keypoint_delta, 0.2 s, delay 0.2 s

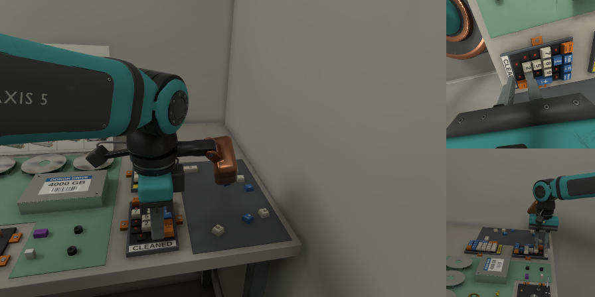R -91 343 374, 0 100 2, -24 -2 97, 24. Camera 379, 3 45 89, 100 -7 0

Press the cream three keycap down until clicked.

R500492502502499493500500502
